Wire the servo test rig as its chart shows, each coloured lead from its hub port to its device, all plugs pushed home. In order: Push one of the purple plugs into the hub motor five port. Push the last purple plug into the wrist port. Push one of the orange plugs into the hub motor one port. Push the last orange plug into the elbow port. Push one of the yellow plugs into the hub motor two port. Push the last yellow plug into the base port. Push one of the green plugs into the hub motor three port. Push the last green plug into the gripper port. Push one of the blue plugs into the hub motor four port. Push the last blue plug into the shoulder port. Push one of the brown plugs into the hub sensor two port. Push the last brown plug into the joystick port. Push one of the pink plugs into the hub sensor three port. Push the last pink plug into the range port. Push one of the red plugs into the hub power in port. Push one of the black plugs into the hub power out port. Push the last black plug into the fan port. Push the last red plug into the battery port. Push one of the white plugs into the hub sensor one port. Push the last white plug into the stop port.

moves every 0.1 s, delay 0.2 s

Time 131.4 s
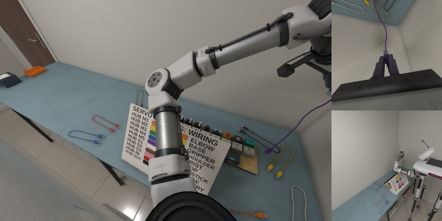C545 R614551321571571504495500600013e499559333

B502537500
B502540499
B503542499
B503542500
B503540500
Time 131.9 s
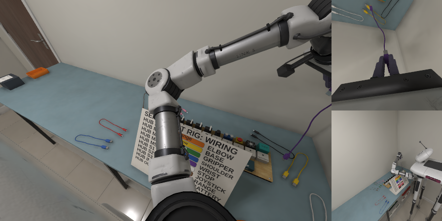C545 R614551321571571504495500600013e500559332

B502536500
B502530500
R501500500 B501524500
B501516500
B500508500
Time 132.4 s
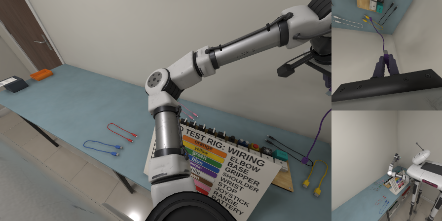C545 R614551321571570504495500600013e500559333

hold
hold
hold
hold
hold
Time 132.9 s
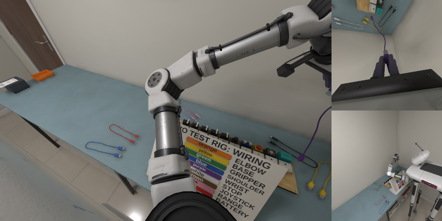C545 R614551321571571504495500600013e498559334

hold
hold
hold
hold
R501501502
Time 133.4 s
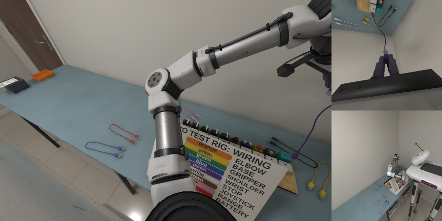C545 R614551321571571504495500600013e499559333

R503503511500501500500e499500500
R506506526500502500500e497498499
R507510544500502500500e495498499
R506514559500502500500e494496498
R502516570e495493498
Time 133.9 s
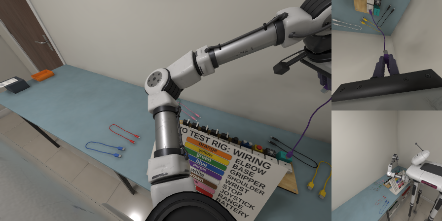C545 R615553328571571502496500600013e498559333

R496516576e495491497
R491515575e497491497
R486513570501498499500e500491498
R484510560501497500500e501492498
R484507547500497500500e502493498
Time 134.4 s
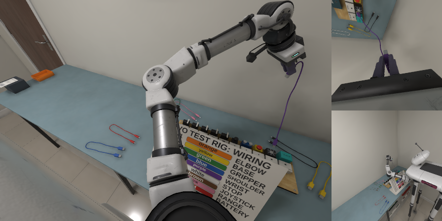C545 R615561363571571501498500600013e497556332

R488504531500497500500e502495499
R494502517e501498499
hold
hold
hold
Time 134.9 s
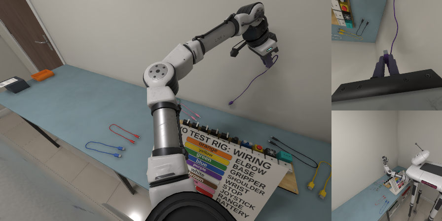C545 R609563381571570504494500600013e497553332

hold
hold
hold
R500504498500502500500
R501510495500505500500
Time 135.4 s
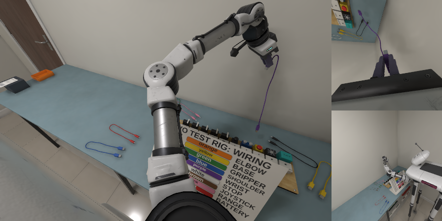C545 R609563381571570504494500600013e498553332

R502519491500509500500e499509503
R504527486500514500500e499512503
R503534482500518500500e500515504
R502540478500521500500e502520505
R500544475499524500500e504521505
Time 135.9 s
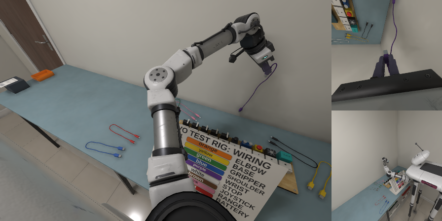C545 R610572376571570494509500600013e497557333

R497547472499528500500e506519504
R494549470500531500500e509517504
R490552467500533500500e511517504
R485552466500536500500e514514503
R480552465500538500500e517512503
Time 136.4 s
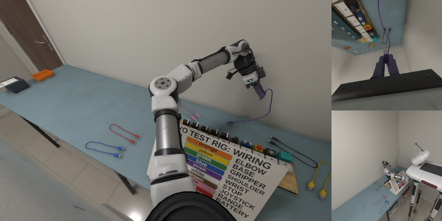C545 R609594363561570463552499585013e499566335

R477551464500539501500e520507502
R473548464500540501500e520503501
R469546466500540501500e520498500
R466542468500539500500e516494499
R464538470500537500500e515490499
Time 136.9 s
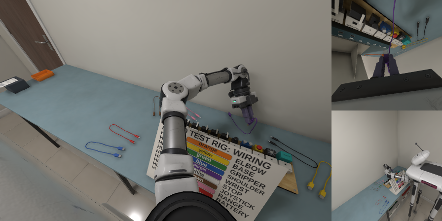C545 R598620345525570434594500535013e507571336

R464533472500534500500e511487498
R465528475500531501500e512486498
R468523479500527501500e509484497
R472518483500523500500e508484497
R478513487500517500500e505486497
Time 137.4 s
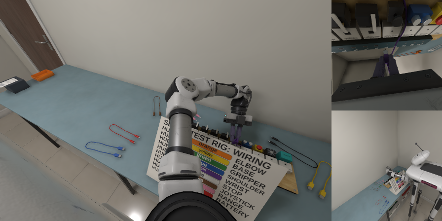C545 R581638331483570431597500476013e513567335

R485508491500511500500e503491498
R492504496500506500500e503495499
hold
hold
hold
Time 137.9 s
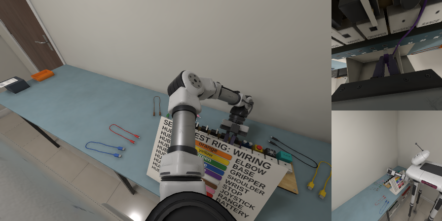C545 R572643326468570436589499455013e516561334

hold
R500504499500499499500
R500508498499499499500e494513503
R500509499e493516503
R500507500e496515503
R500505500e497507501
R500504500e500505501
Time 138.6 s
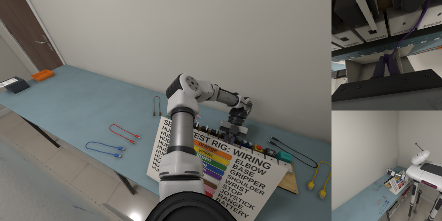C545 R572645326470570435590498456013e514565335

R500505500e500503500
R500505500e501502500
R500505500
R500505500
R500507500
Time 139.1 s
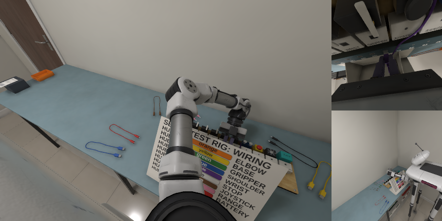C545 R572647326470570435590498456013e514567335

R500508500501500499500
R500508499
R500509499
R500511500
R500511500
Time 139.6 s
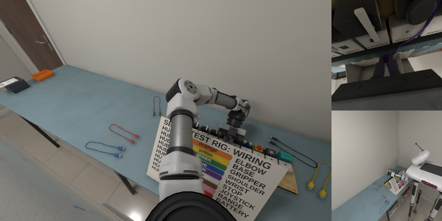C545 R572649326470570435590498456013e514569336

R500509500
hold
R500505499
R500502499
R500500499501499500500e500496500
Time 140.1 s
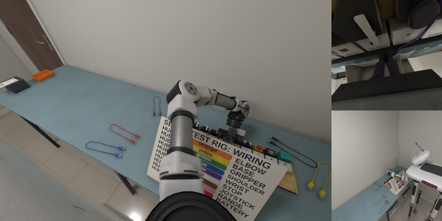C545 R573650326469570435590498456013e515570336

R500499500500499500500e501497500
R500502500e501499500
R500505500
R500503500
R500501500
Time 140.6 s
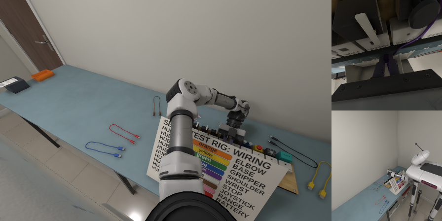C545 R572650326470570435590498456013e514569335

hold
hold
R500501499500500500510
R500501499500500500509
hold
hold
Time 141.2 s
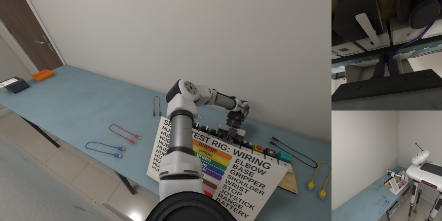C545 R572650326470570435590498457013e514569335

R501498502
R502495503
R503489506
R504481509
R507473514502500499500e503484497
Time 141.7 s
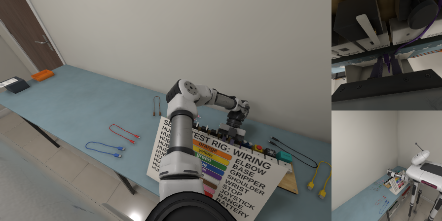C545 R573650326470570435590498457022e515569335

R510466519506500497500e504476496
R514463524512501494504e501469494
R518464529519501491500e494470494
R523469535527500488500e489475495
R527474540533500486500e483482496
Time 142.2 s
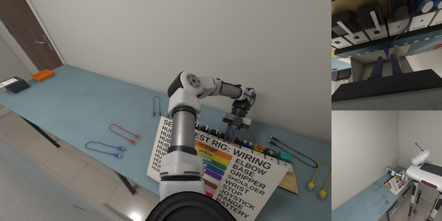C545 R577636334473576441590498456022e516560334

R532479544537500484500e483489497
R535484545538500483500e485493498
R536488544536500483500e489497499
R534491539532501484500
R527494530525501488500
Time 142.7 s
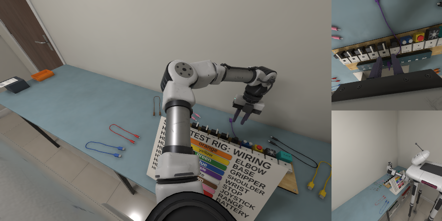C545 R591623354495599491590501456026e509552332

R518497520517500492500
R510499511509500495500e498506502
R505500505505500497500e496510503
R502500502e497510503
hold
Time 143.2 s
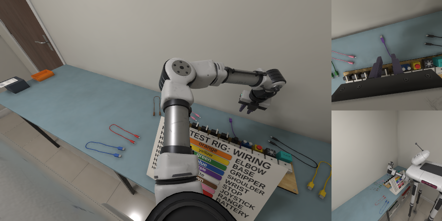C545 R603620367513595528590501456026e508551332

hold
hold
R500502501
R499506503502498501500
R499515508506495501500
R498523513511491501500
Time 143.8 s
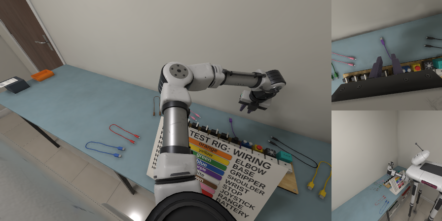C545 R603620368515594530590500456026e507554332

R497531517515489501500e514502500
R498534519518489499500e518502500
R500535519520490497500e520501499
R502533516521493494500e520505500
R503531512520496493500e520504499
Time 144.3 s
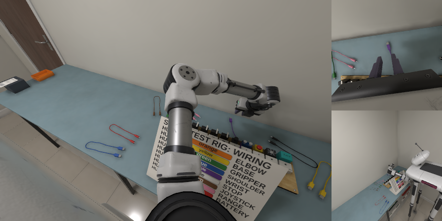C545 R602632374508587549595508470026e513555333

R504527507517499492500e517504499
R505523504513501491500e516502498
R505518501509503492500e512503499
R504512500506503494500e509501499
R502507499e505500499
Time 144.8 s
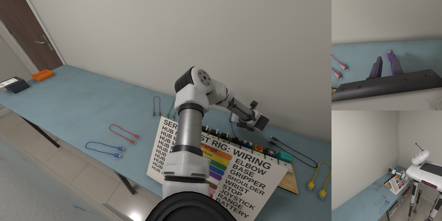C545 R604647380513567573598504479026e522557332

hold
hold
hold
hold
hold
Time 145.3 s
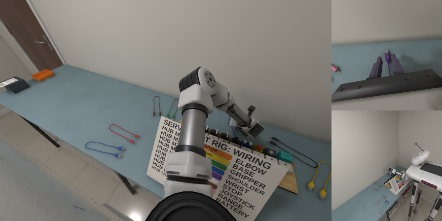C545 R605651379519562576597500476026e524557332

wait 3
R500504502e498506502
R500508505e496514504
R500514508e495523506
R501517510e493530507
R501517510e495527505
R501515508e497522503
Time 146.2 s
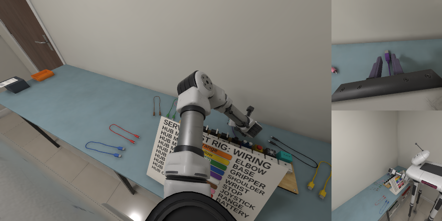C545 R605654381518562576597500477026e523562333

R501510505e499516502
R500505503e500507501
Re501503500
hold
hold
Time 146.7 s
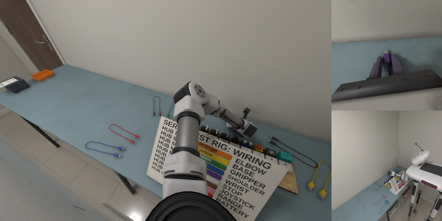C545 R605660385518562576597500477026e521572335

R501500500500499500474
hold
R501500500500500500500
hold
hold
